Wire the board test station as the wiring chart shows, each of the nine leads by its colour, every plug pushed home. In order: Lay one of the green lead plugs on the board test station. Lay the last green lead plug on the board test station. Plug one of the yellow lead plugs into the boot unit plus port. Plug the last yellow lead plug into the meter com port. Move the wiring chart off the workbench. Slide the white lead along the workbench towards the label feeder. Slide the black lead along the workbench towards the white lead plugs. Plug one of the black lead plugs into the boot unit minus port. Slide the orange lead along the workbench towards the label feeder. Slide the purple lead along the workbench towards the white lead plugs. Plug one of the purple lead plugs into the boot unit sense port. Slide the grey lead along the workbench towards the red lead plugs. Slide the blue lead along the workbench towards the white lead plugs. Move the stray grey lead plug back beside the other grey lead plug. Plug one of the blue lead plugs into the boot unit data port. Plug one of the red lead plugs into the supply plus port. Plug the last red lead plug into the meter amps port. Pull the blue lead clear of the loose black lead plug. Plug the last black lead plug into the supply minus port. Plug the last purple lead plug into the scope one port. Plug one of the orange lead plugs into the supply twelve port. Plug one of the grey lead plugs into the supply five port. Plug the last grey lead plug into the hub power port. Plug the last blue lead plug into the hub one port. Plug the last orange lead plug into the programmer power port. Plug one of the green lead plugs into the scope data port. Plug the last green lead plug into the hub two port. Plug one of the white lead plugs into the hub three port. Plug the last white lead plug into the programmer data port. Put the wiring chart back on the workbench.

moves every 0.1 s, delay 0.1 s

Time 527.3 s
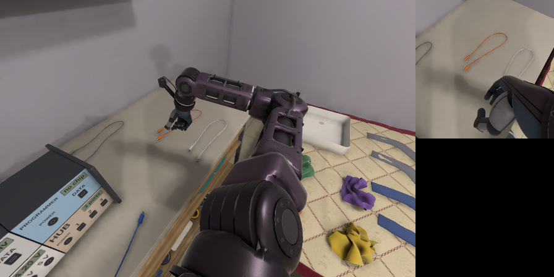C544 R466598362444571457525564573010t515523591i514556592m505536562r492534555l482533550e549561340 E435544

B494457510
B494463509
B496470508
B497477506
B498484504
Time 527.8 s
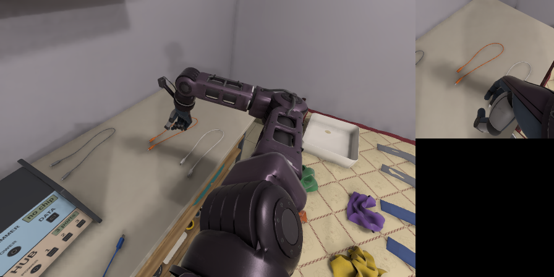C544 R466598362443571457525564573010t515523591i514556592m505536562r492534555l482533550e547561337 E435544

B498492502
hold
hold
hold
hold
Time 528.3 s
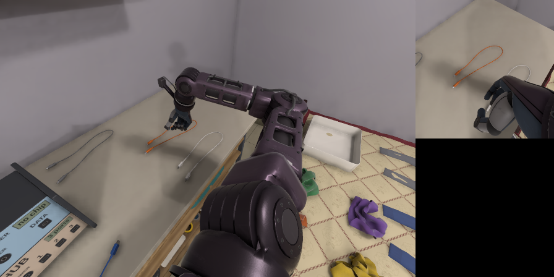C544 R466598362444571458525564573010t515523591i514556592m505536562r492534555l482533550e548561338 E435544

hold
hold
hold
E504500
E523501
E555503
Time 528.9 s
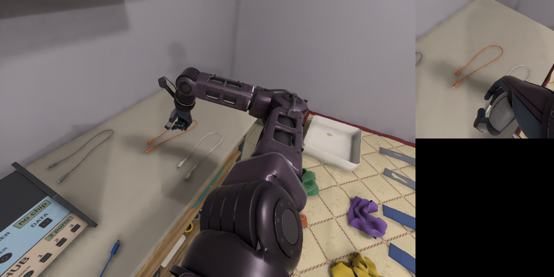C544 R467598363443571458526564572010t515523591i514556592m505536562r492534555l482533550e549562337 E435545

E589505
E615506
E624507
E616506
E589505
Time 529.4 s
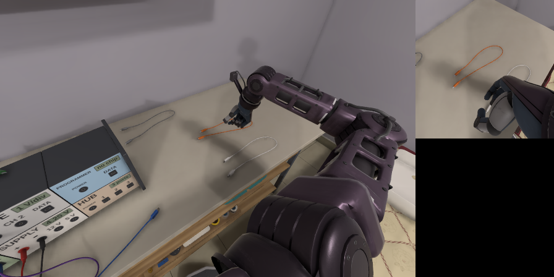C546 R526598365431571486554564555010t515523591i514556592m505536562r492534555l482533550e589561307 E460546

hold
hold
hold
hold
hold
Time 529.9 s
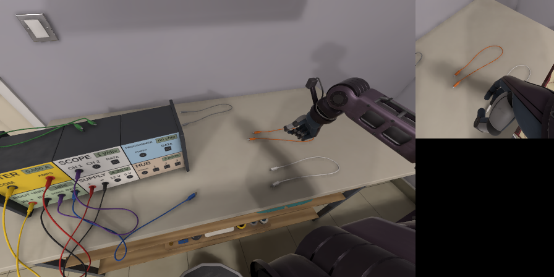C547 R565597351430571508568564536010t515523591i514556592m505536562r492534555l482533550e608561277 E478547

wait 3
R499501501501499500500
R499504503502496501500
R500508507504493502500e499507500
R500513510506490503500e498511501
R500517514509487503500e498513500
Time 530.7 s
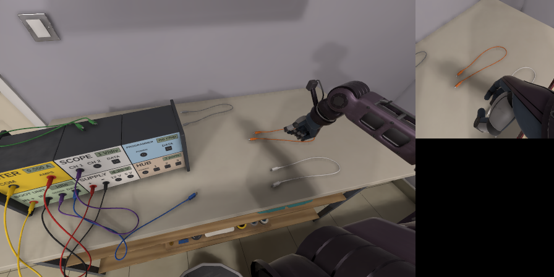C547 R566600353427569505563564544010t515523591i514556592m505536562r492534555l482533550e608563277 E478547

R499521516512484502500e497516500
R498524519515482501500e495519503
R496527521517481500500e493521505
R495529523519480497500e492521507
R493530523520480495500
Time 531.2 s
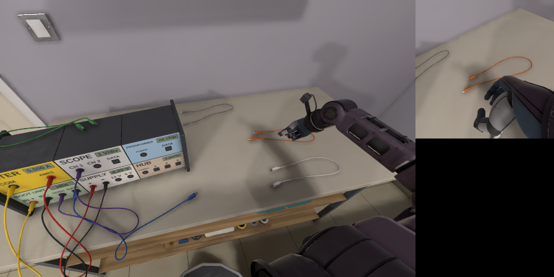C547 R565611361426567499546552572010t515523591i514556592m505536562r492534555l482533550e606569278 E478547

R492530523521480493500e489520511
R491528523521481491500e488517513
R490525522520483489500e488514514
R490522521518485488500e488511514
R492517518516488489500e490509512
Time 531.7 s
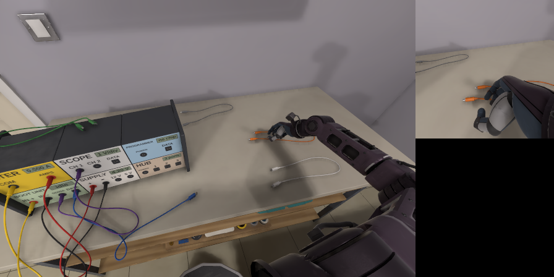C547 R561626374438578501521516596011t515523591i514556592m505536562r492534555l482533550e599579286 E478547

R493512514513491491500e492506510
R495508510510493493500e494504507
R497504506506496495500e496502505
R498502502
hold
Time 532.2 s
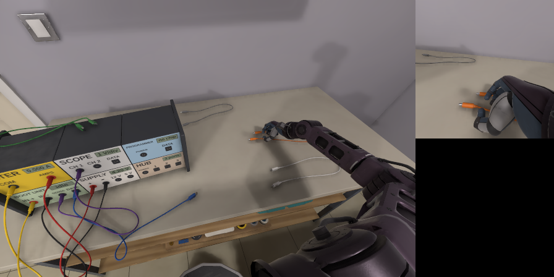C547 R560630378446584506511500599011t515523591i514556592m505536562r492534555l482533550e597580289 E478547

hold
hold
R488504503500502500500
R477509507500505500500
R476514507500506500500
R483516505500505500500
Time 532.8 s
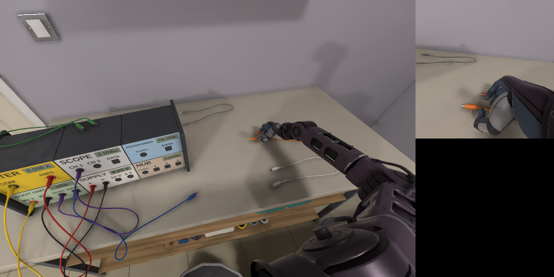C547 R554633380446584508515500599011t515523591i514556592m505536562r492534555l482533550e593584291 E478547

R492516502
R497513500
hold
R499503499
R499500499
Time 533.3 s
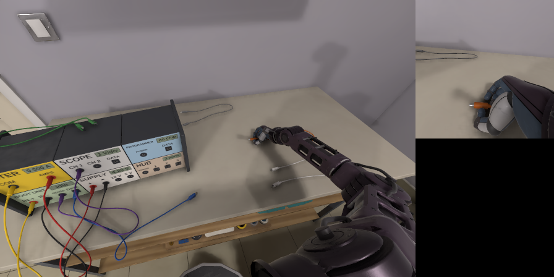C547 R552639381446584510518500598011t515523591i514556592m505536562r492534555l482533550e591588291 E478547

hold
hold
hold
Rt500505500i501495500
hold
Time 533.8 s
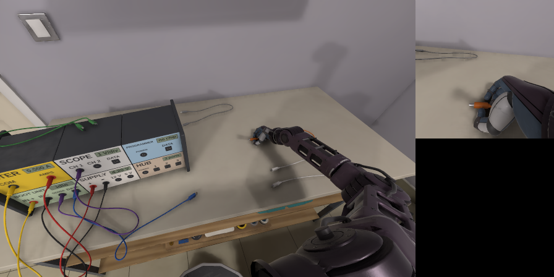C547 R552639381446584510519500598011t515523591i514556592m505536562r492534555l482533550e591588291 E478547

Ri501495500
Ri500495500
Ri500495500
Rt500501500i501495500
Rt500504497i501494497m500500499r500500499
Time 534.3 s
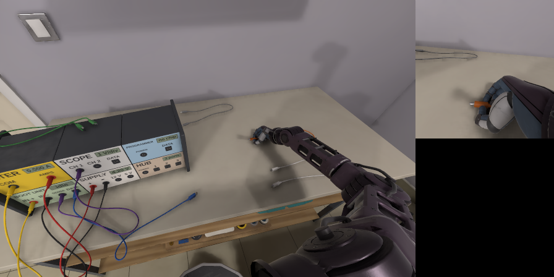C547 R552639381446584510519500598003t515528591i515549592m505536562r492534555l482533550e591588291 E478547

Rt501512493i502488492m500500497r500500497l501501498
Rt502518489i503483488
Rm500500497
Rt501514493i501486492m500500497r500500498l500500498
Rt501508496i501491495r500500498
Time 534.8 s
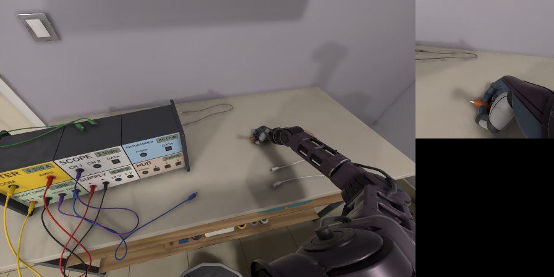C547 R552639381446584510519500598000t515529590i516547592m505536559r492534553l483533548e591588291 E478547

Rm500500497r500500498l500500498
Rr500500498l500500498
Rm500500497r500500498
R499498499500501500500
R499487499498505500500r500501498l500501498
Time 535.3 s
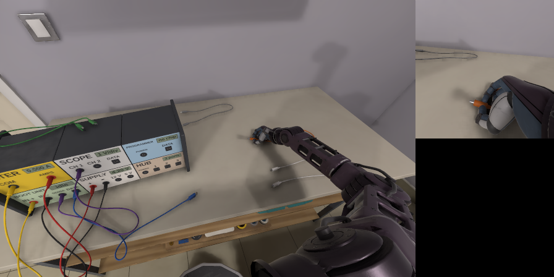C547 R552639381446584510519500598000t515528591i517547592m505536555r492534550l482533545e591588291 E478547

R500474497494510501500m500501499
R502471492490517502500
R504478485486523504500t501510494i501490493m500501499r500501499l500501499
R506487481485526505500t501513493i501488492
R506493480485527507500t501514492i502486491
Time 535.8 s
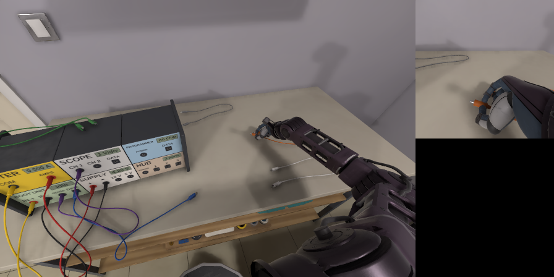C547 R553630379446584511539513591001t515529591i516547592m505537553r492535548l482535543e594583290 E478547

R506497479485527508500t502516490i504485489r499501499
R506498479486527509500t502518489i504483488
R506499479487526511500i504483487
R506500479488526512500
R506500478489526512500e509490491
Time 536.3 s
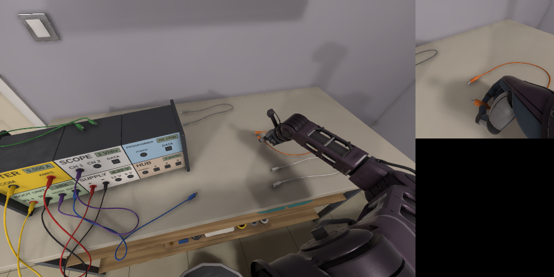C547 R556628369441579518570539560001t515529590i515546592m505538553r491536547l482535543e598580287 E478547

R507500478490526512500
R506500478492524512500
R506500479493521512500
R503500485496514508500t501516491i503485489
R501500493t501514492i503486490
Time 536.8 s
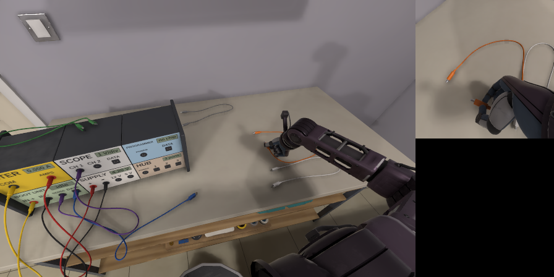C547 R559628359436569532576561521001t515529591i515547592m505538553r491536547l482535543e603576281 E478547

Rt500509495i502491494m500500499
Rt500508495
hold
B500501500
B499506500
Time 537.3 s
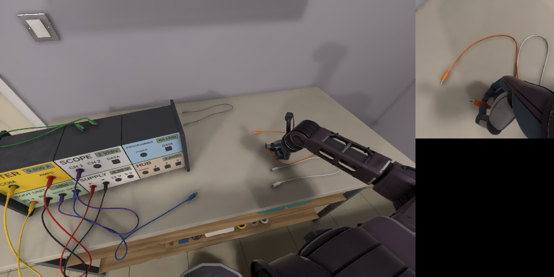C547 R560628357435568535575564516001t515528590i517546592m505538552r491536547l482535543e603575280 E478547

B498513500
B497521500
B496529500
B495536500
B494543500
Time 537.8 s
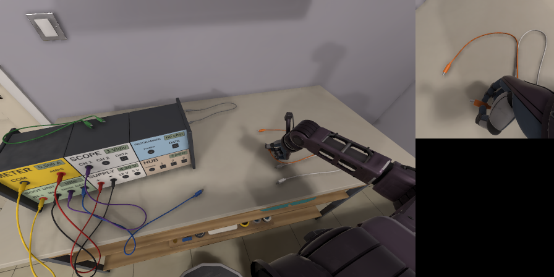C547 R559628357435568535575564516001t515528590i517546592m505538552r491536547l482535543e603575280 E478547

B493549500
B492555500
B492560500
B491564500
B491567500
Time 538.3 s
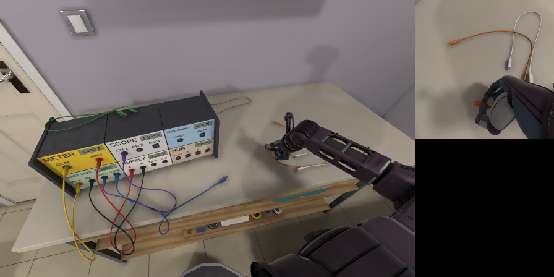C547 R559628357435568535575564516001t515528590i517546592m505538552r491536547l482535543e600575278 E478547

B490570500
B490571500
B490573500
B490573500
B490571500
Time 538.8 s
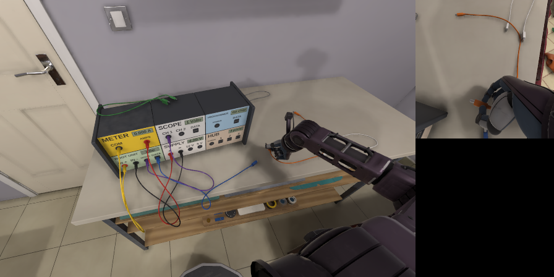C547 R559628358435568535575564516001t515528590i517546592m505538552r491536547l482535543e603575280 E478547

B490570500
B490567499
B491564499
B492559500
B492555500
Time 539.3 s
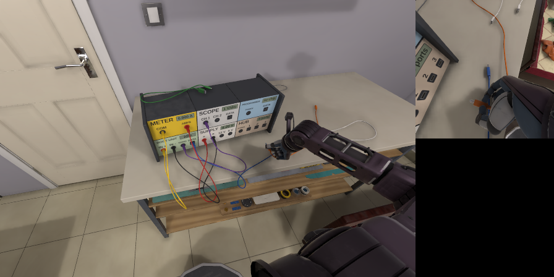C547 R560628358435568535575564516001t515528590i517546592m505538552r491536547l482535543e601575279 E478547

B493549500
B494543500
B495536500
B496529500
B497520500
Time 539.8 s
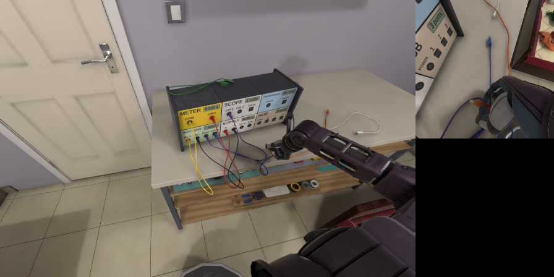C547 R560628358435568535575564516001t515528590i517546592m505538552r491536547l482535543e604575280 E478547

B498513500
hold
hold
hold
R491500514
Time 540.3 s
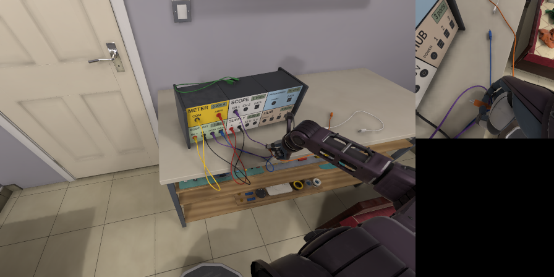C547 R560628358435568535575564516001t515528590i517546592m505538552r491536547l482535543e604575280 E478547

R483500529
R477500541e471524534
R477503544500501500500t501512495i501489494m500500501e468516538
R479503542500501500500t501514493i501487492e469508537
R484504536t502515492i502486491e472506530
